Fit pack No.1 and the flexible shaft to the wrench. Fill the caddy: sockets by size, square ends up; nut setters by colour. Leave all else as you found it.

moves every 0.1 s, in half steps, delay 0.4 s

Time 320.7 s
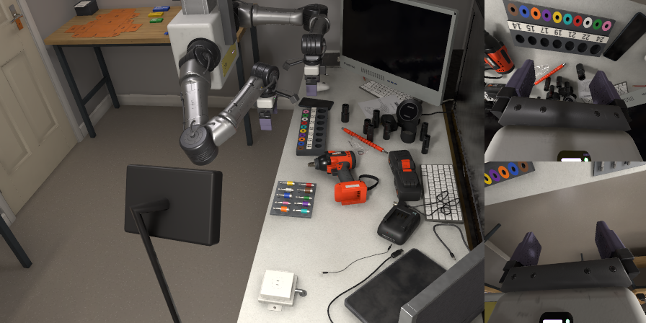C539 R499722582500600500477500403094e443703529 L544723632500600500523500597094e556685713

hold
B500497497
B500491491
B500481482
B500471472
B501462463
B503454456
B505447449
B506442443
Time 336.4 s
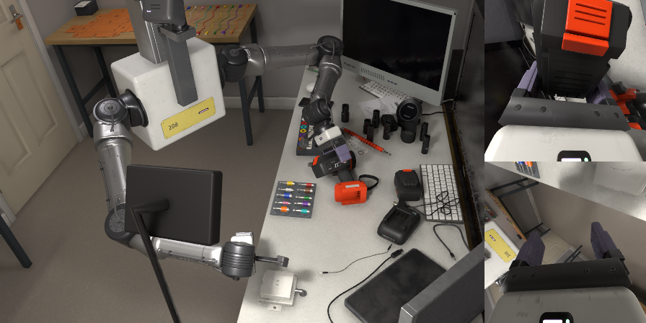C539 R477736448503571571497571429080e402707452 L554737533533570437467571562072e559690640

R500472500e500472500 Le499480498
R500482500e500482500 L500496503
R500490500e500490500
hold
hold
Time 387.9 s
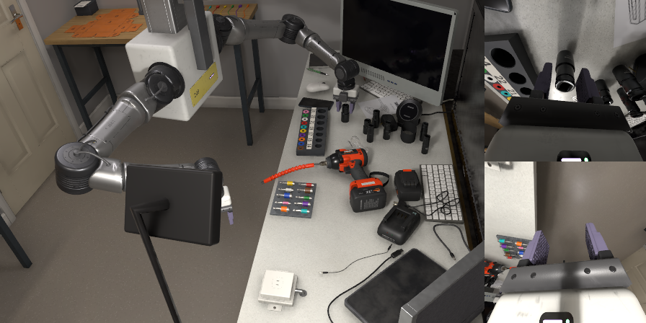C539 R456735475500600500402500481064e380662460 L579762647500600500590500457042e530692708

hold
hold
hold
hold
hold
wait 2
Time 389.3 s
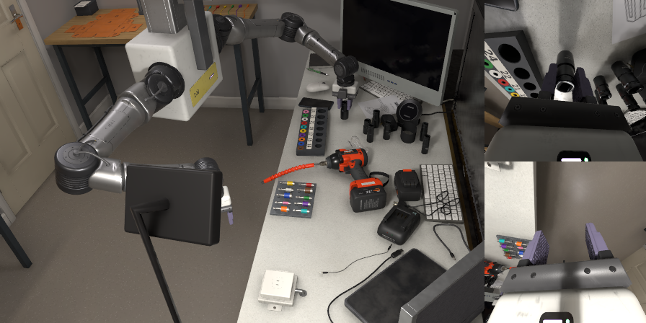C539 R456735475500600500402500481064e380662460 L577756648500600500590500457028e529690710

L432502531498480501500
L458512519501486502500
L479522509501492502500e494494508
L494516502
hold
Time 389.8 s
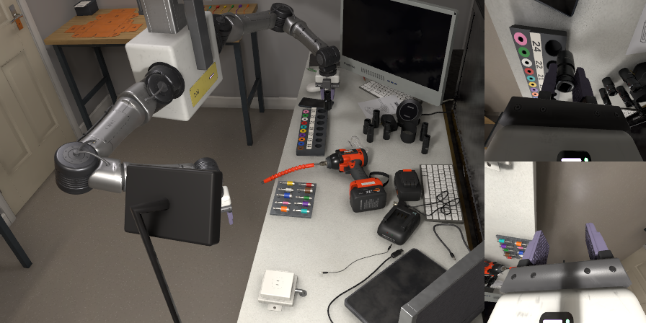C539 R456735475500600500402500481064e380661460 L560748656500600500597500477028e520684723

hold
hold
hold
L500504500
L500508500
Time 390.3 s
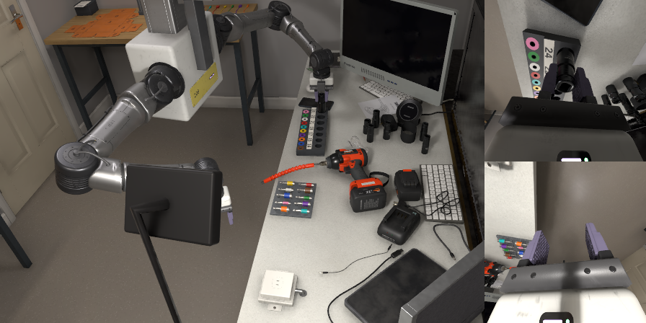C539 R456735475500600500402500481064e380662460 L555752658500600500598500482028e517682726

L500510500
L500510500
L500510500
L500510500
L500510500
L500510500
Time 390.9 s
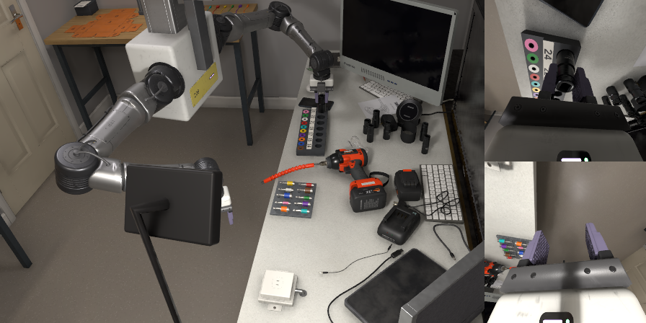C539 R456735475500600500402500481064e380662460 L555754658500600500598500482028e517683726

L500510500
L500510500
L500510500
L500510500
L500508500499500498500
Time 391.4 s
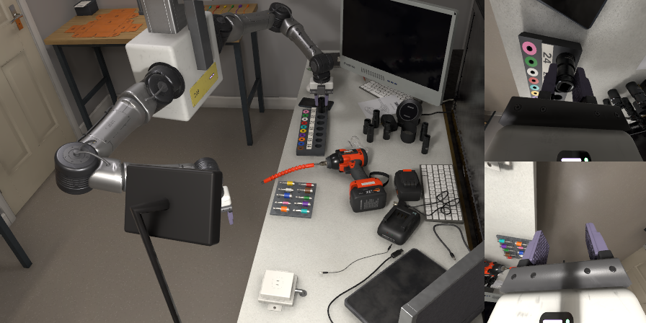C539 R456735475500600500402500481064e380662460 L555757658500600500598500482028e517684725

hold
L500502500500500500511
hold
hold
hold
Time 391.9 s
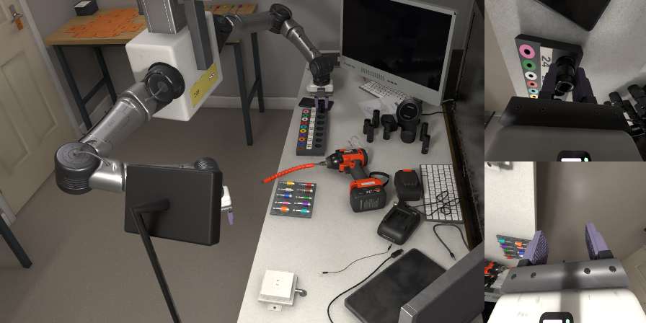C539 R456735475500600500402500481064e380662460 L555760658500600500598500482028e517685725

L500502500
hold
L500500500
hold
hold
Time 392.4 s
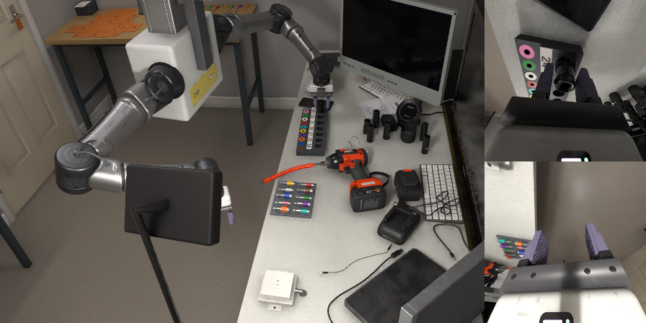C539 R456735475500600500402500481064e380662460 L555760658500600500598500482039e517686725

hold
L500486500
L500470500
L500456500
L500450500
L500456500
L500468500
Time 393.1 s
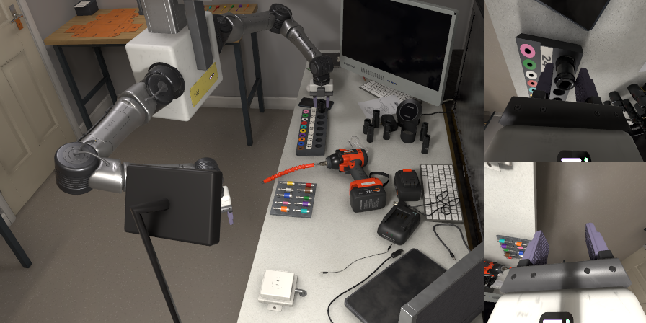C539 R456735475500600500402500481064e380662460 L555758658500600500598500482039e517685725

L500484500
hold
hold
hold
B500501497
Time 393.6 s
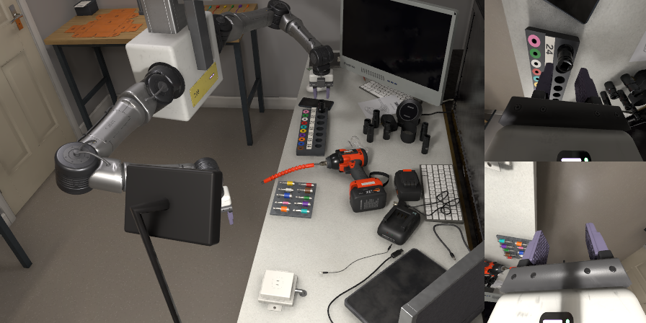C539 R456735475500600500402500481064e380662460 L555748658500600500598500482039e516681727

B499506488
B498513475
B497520462
B495525451
B493530441
B491535433
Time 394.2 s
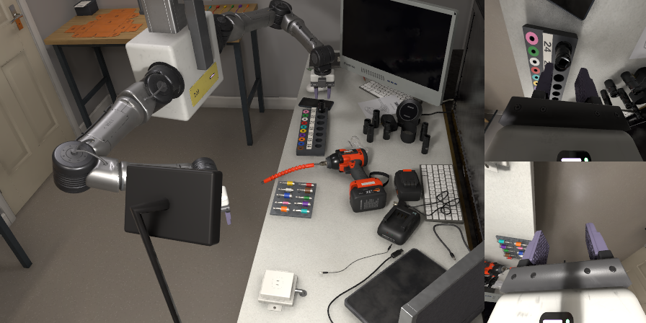C539 R453735476500600500401500483064e378662461 L557748656500600500598500479039e518681726

B489538428
B486539424
B483538423
B481536424
B481533428
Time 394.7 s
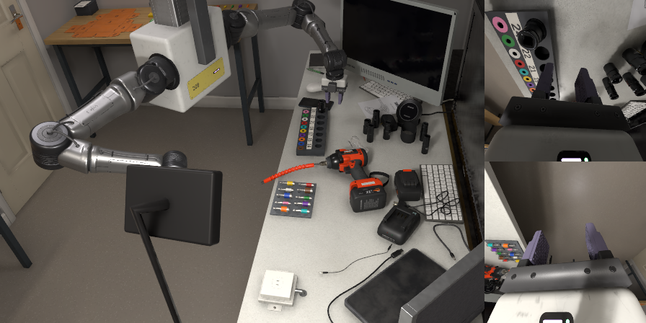C539 R429735488500600500400500504064e355662487 L568748643500600500591500460039e542681721

B481529434
B482525442
B484520452
B487514463
B492508475
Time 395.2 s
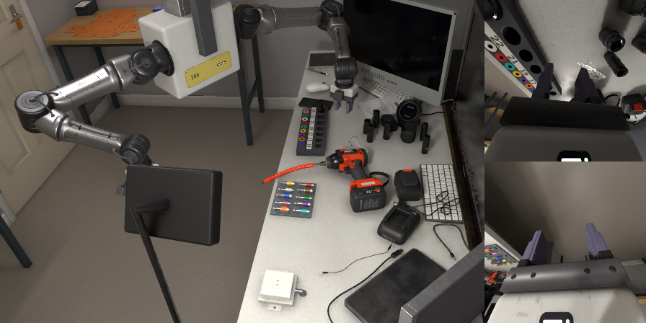C539 R396735515500600500405500531064e325661534 L573748625500600500577500436039e571681706

B497504489
hold
hold
hold
hold
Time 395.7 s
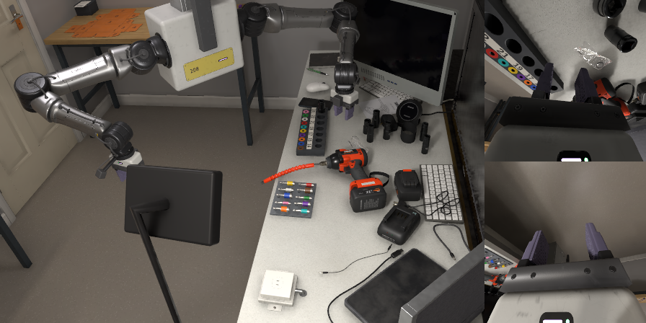C539 R381735532500600500410500544064e312662565 L571748616500600500567500425039e582681695

hold
L521500491497488500497
L540502480493478501500
L554502471488470502500
L560500469488466502500
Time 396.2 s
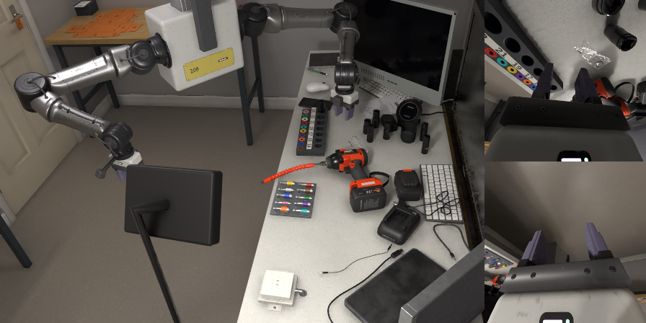C539 R381735532500600500410500544064e312662566 L571747616500600500567500426039e582681694

L563502469488464502500
L563502466487464500500
L563502466489464499500
L564502468490462500500
L563500466487462500500
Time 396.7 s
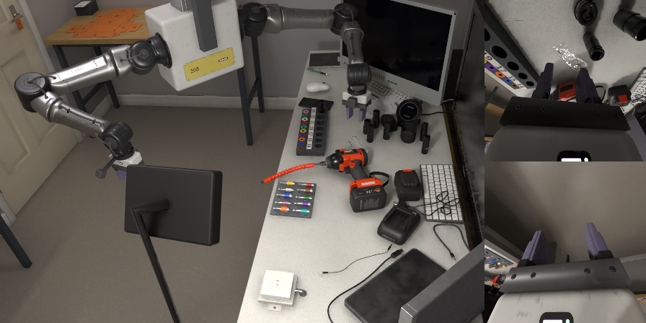C539 R381735532500600500410500544064e312662566 L583748610499600492583496444039e583682693

L564500468487464500500
L563502469487464500500
L564502468488464502500
L564502468488464502500
L564500468487464500500e500506466
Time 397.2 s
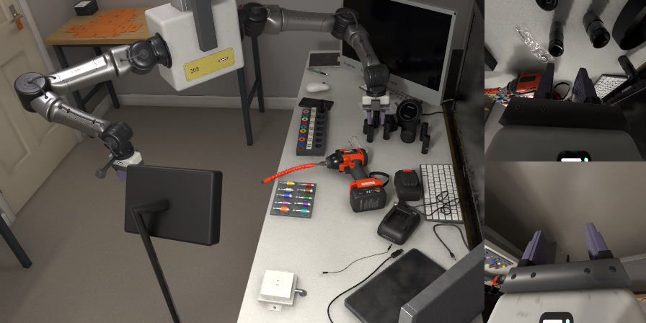C539 R381735532500600500410500544064e312662566 L601748601503598482597493476036e583684688

L563500469489464499500e501504463
L565500469489464499500
L565502469488464502500
L564500468487464500500
L564500468487464500500
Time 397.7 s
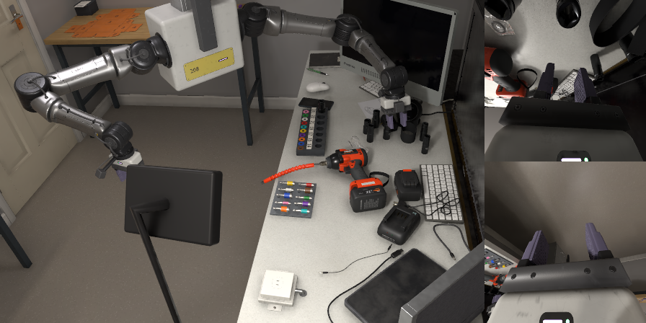C539 R381735532500600500410500544064e312662566 L618749592509596473599493510036e583687680

L563502469490464500500
L554502474490468500500
L543500477492476499500
L525500490496486498500
hold
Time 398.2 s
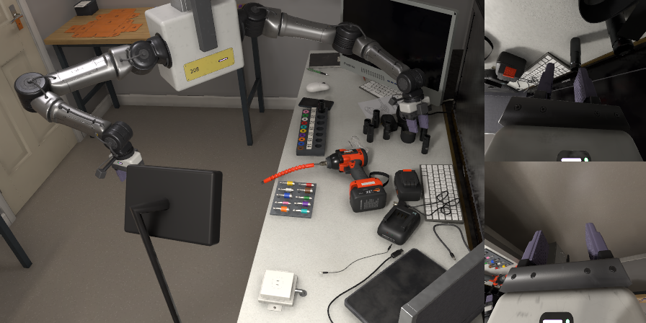C539 R381735532500600500410500544064e312662566 L635749584518593467590498543036e582690667

L501500502
L500500500
L500502497
L499514498
L500530500
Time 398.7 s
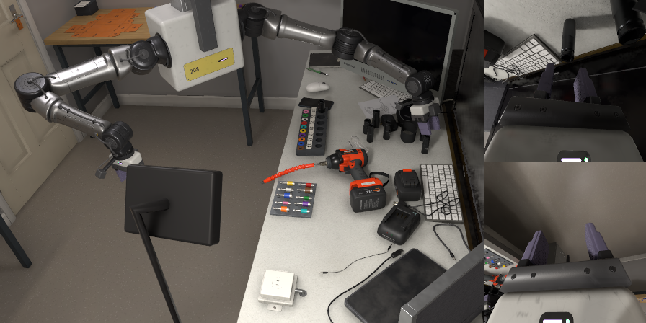C539 R381735532500600500410500544064e312662566 L643749580523591466583500556036e580691657

L498542501
L498544501
L500534500
L500524500
L501512502
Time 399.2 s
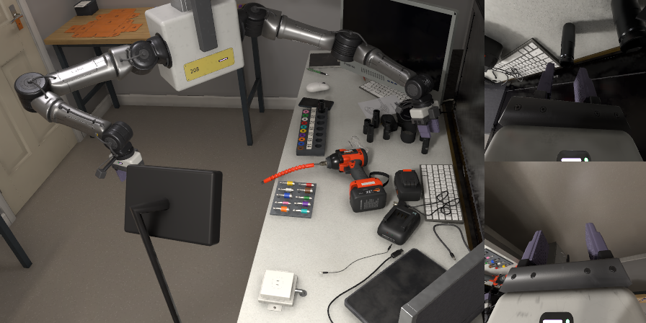C539 R381735532500600500410500544064e312662566 L643754580523591466583500556036e579693655

L500504500
hold
L500500500500500500473
L500500500
hold
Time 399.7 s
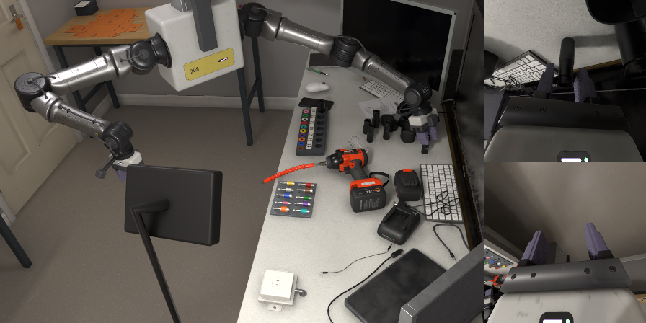C539 R381735532500600500410500544064e312662566 L643760580523591466583500556036e577697652

hold
hold
hold
hold
hold
L497480500
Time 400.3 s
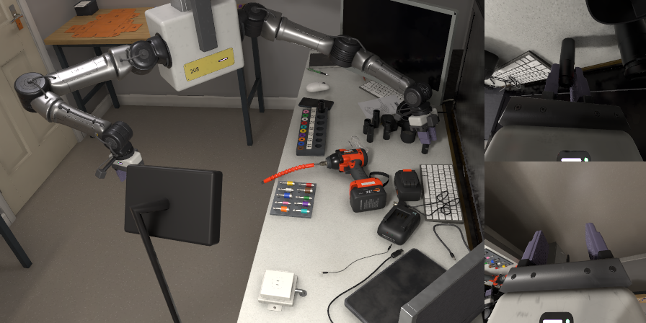C539 R381735532500600500410500544064e312662566 L643761580523591466583500556021e577697652

L488464502500502500500
L468464506500508500500e519478552
L441476510500512500500
L414486512498518501500
L398494515500524503500
L393494516501526502500
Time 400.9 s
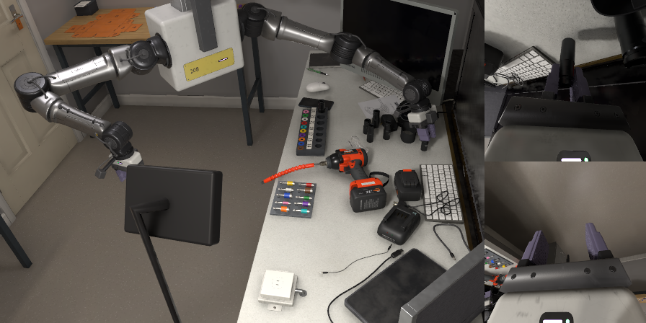C539 R381735532500600500410500544064e312662566 L641756580523591466584499555021e578695655

L392494514500526500500
L391494515500526500500
L391494515500526500500
L392494514500526503500
L392494514500526503500e502488527
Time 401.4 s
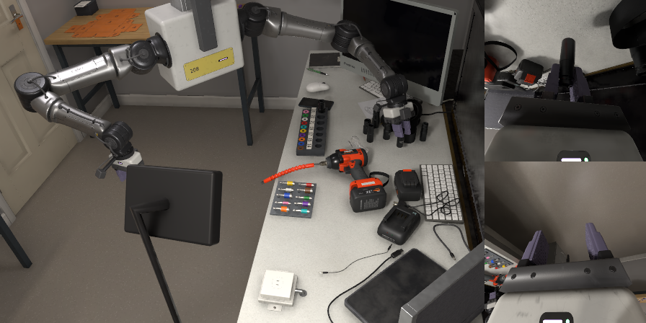C539 R381735532500600500410500544064e312662566 L617753584516591463592499538021e582692674

L392494514500526500500
L392494514500526500500
L391494515500524500500
L391494515500524500500
L393494516501526502500
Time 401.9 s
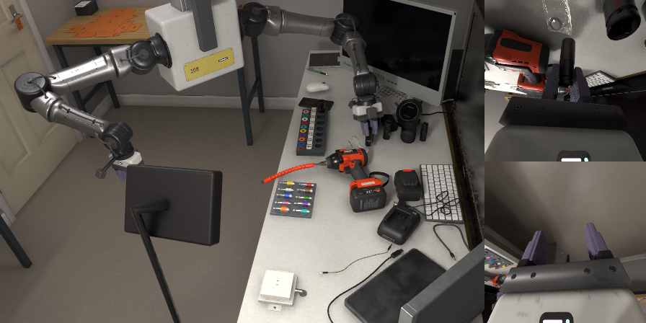C539 R381735532500600500410500544064e312662566 L588751588507591460599500516021e582689685

L395494514501526502500
L405494514500522500500
L418496511498518501500
L447504508500512500500
L473512505500506500500
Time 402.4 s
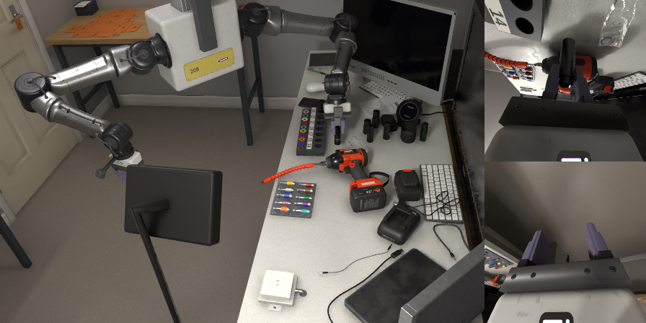C539 R381735532500600500410500544064e312662566 L559750592498591459600500493021e582690688

L490510500
hold
hold
L500498500
L500500500
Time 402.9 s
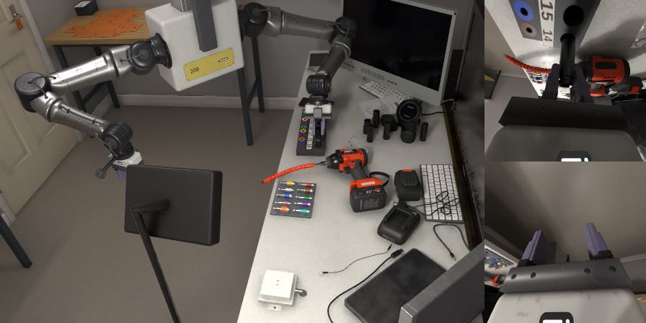C539 R381735532500600500410500544064e312662566 L543751595493591460598499481021e581693686

L500504500
L500508500
L500510500
L501512502
L501512502
L500512500500502500500
L500510500
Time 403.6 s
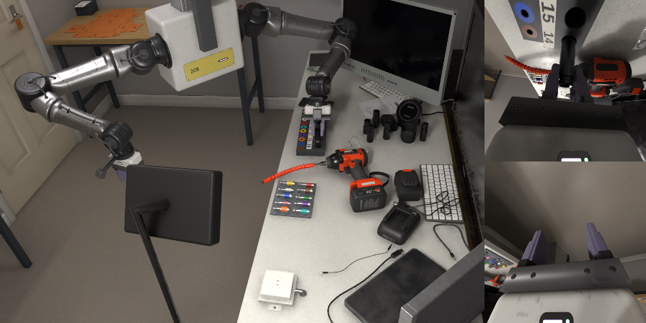C539 R381735532500600500410500544064e312662566 L543752594493591460598500481021e581694686

L502510499e501498494
L502510499
L502510499
L500510500
L500510500
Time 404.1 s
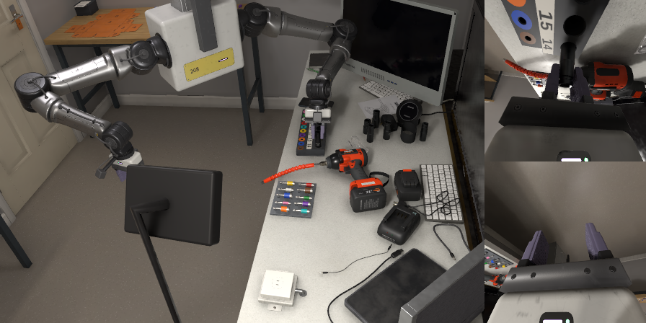C539 R381735532500600500410500544064e312662566 L543755594492591460598500480021e580695686

L500508500
L500506500500500500511
hold
hold
L500500500
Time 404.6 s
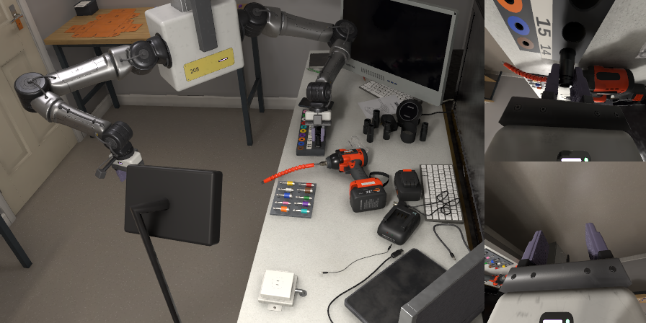C539 R381735532500600500410500544064e312662566 L543758594492591460598500480021e580696685

hold
hold
hold
hold
L500478500
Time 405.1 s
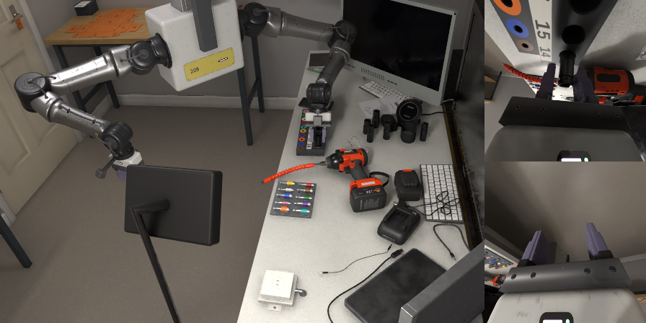C539 R381735532500600500410500544064e312662566 L543759594492591460598500480032e580696685

L503454500500500500506
L514442501503500500500
L529448507507500499500
L557466512512500498500
L585488518514500499500
L603498521516500497500
L609500522517500496500
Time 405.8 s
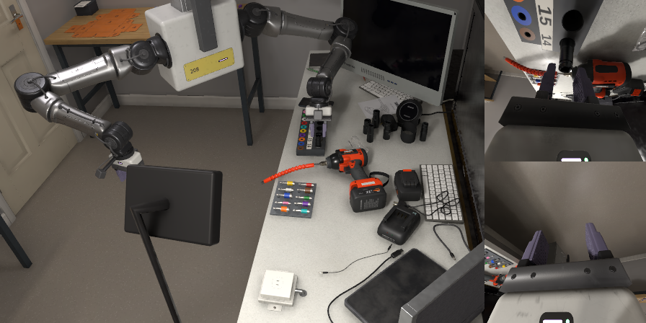C539 R381735532500600500410500544064e312662566 L544751594492592460598500481032e581693686

L609502522517500496500
L609502522517500496500
L610500523517500496500
L610500523517500496500e504488486
L609500522519500495500
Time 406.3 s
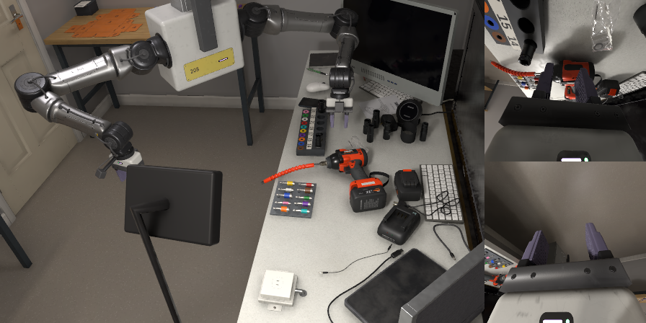C539 R381735532500600500410500544064e312662566 L567747599494596473598500480038e582685691

L606502521519500495500
L592502520516498497500
L575502516513498497500
L547514510509500495500
L522524505506500498500
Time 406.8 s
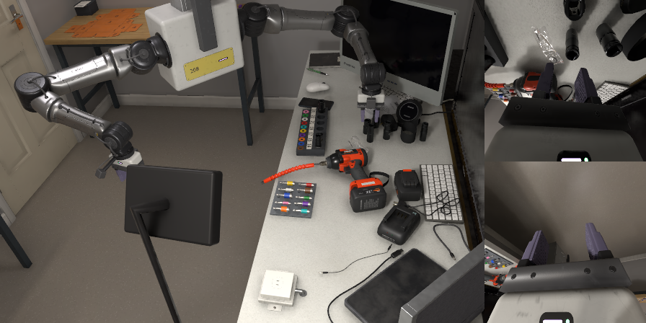C539 R381735532500600500410500544064e312661566 L596747605497599489598500480038e583683689

L504520502
L500508500502500499500
hold
hold
L499514506
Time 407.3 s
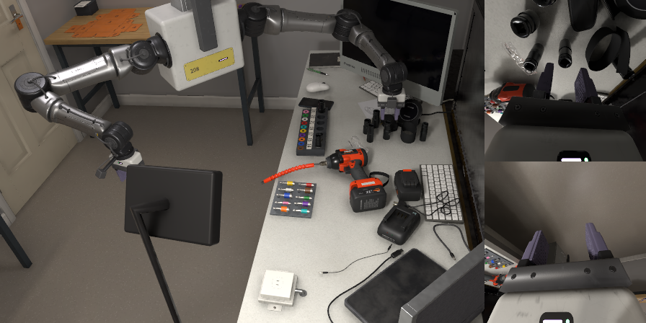C539 R381735532500600500410500544064e312662566 L613750609499600499598501481038e583684683

L498528510
L498540510
L500542503
L500536500
L499524498
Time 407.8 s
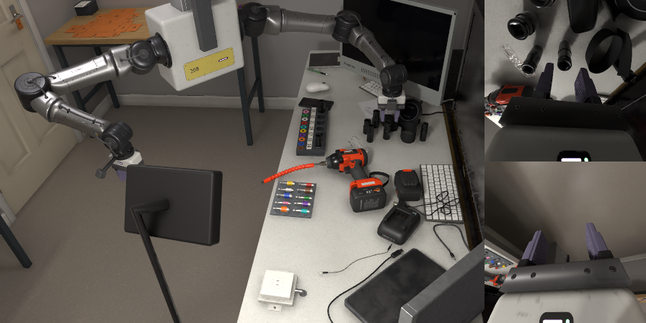C539 R381735532500600500410500544064e312662566 L613752609500600500598500481038e583685682

L500512500
hold
hold
L500500500500500500472
hold
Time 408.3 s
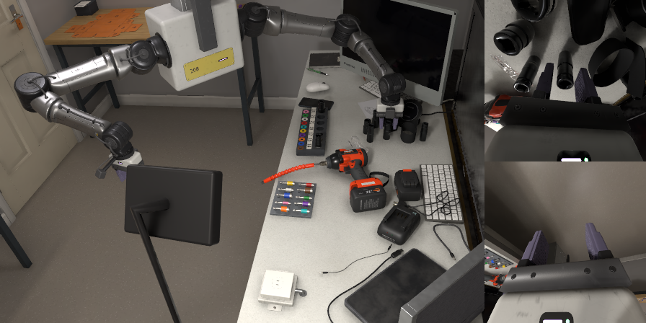C539 R381735532500600500410500544064e312662566 L613761610500600500598500481038e582689681

hold
hold
hold
hold
hold
hold
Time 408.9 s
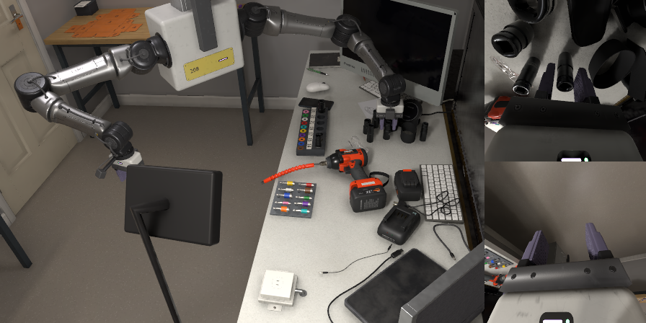C539 R381735532500600500410500544064e312662566 L613762610500600500598500481029e582689681

L500480500
L500454500
L500424500e507464518
L493408501
L472412507
L446432513
